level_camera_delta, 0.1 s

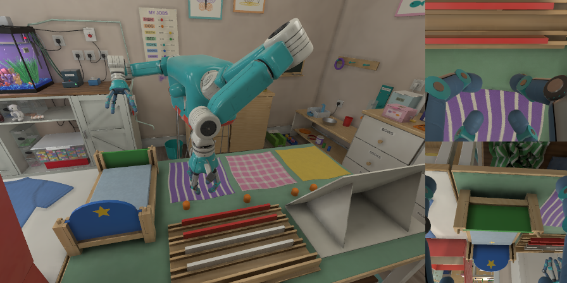R -410 320 853, 17 83 -53, 85 -40 -35, 126, tips 0 -73 123, 72 0 123, 0 72 123, -72 0 123. L -19 415 448, -1 100 0, -51 0 -86, 39, tips 0 26 124, 26 0 123, 0 -26 123, -26 0 124. Base. Camera 546, 1 50 87, 100 -3 0

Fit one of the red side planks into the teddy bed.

R500500500 L540520492500500500501i501500500m500499499r500500500
